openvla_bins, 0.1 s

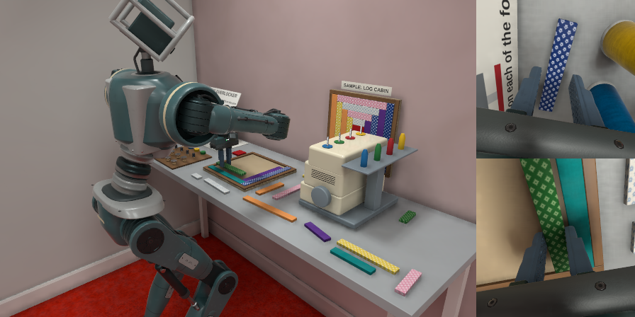R -53 18 1504, 3 94 35, -79 24 -57, 24. L -342 -158 1933, 4 93 37, -84 23 -50, 34. Base. Camera 610, -3 -93 -36

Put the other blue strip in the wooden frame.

128 131 129 129 127 128 1 125 134 135 129 127 128 80 128 128 128
